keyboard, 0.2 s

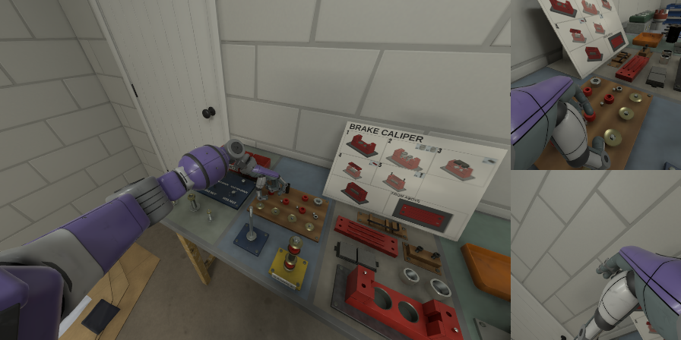R 345 55 216, -75 9 66, 63 -21 75, 96, tips 15 -12 123, 21 106 124, 4 106 125, -13 107 122. L 64 463 410, 21 86 -46, -93 3 -36, 23, tips 16 -20 106, 17 -73 107, 6 -43 73, -10 -40 66. Base. Camera 523, 0 63 78, 100 0 0

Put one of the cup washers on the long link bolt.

L> x1 thumb -1 -2 0 index 0 2 -1 ring 0 0 -2
